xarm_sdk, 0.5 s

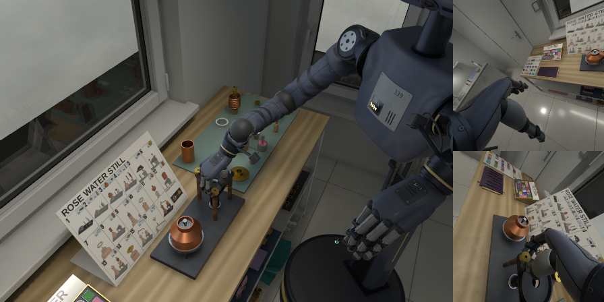R 559 -147 170, 0 0 -100, 98 20 0, 16, tips 14 30 124, 24 62 126, 7 60 125, -10 41 58, -21 40 53. L 411 351 521, 0 0 -100, -100 0 0, 96, tips 15 12 123, 21 -106 124, 4 -106 125, -13 -107 122, -28 -104 102. Base. Camera 810 645 1077, -26 -70 -66, -94 33 2
right.set_servo_cartesian([559.1, -147.0, 170.5, -180.0, -0.1, 101.8])
right.set_gripper_position(139)
right.move_thumb(13.5, 30.4, 124.3)
right.move_index(24.3, 61.8, 125.9)
right.move_middle(6.9, 60.3, 124.7)
right.move_ring(-9.7, 40.6, 57.6)
right.move_little(-21.5, 40.4, 52.5)
left.set_servo_cartesian([410.9, 350.7, 520.7, 179.8, -0.1, -89.8])
left.set_gripper_position(850)
left.move_thumb(15.0, 12.0, 123.1)
left.move_index(21.1, -105.7, 124.2)
left.move_middle(4.0, -106.2, 125.3)
left.move_ring(-12.5, -106.9, 121.5)
left.move_little(-28.1, -104.4, 102.2)
base.move(0.0, 0.0, 0.0)

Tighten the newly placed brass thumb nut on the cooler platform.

right.set_servo_cartesian([559.4, -146.4, 171.3, -180.3, -0.1, 79.2])
right.set_gripper_position(0)
right.move_thumb(20.8, 64.2, 110.3)
right.move_index(21.3, 43.3, 118.8)
right.move_middle(5.0, 45.3, 117.8)
right.move_ring(-10.6, 42.0, 56.2)
right.move_little(-21.6, 41.8, 51.1)
left.set_servo_cartesian([410.4, 351.0, 520.8, 179.9, -0.2, -89.8])
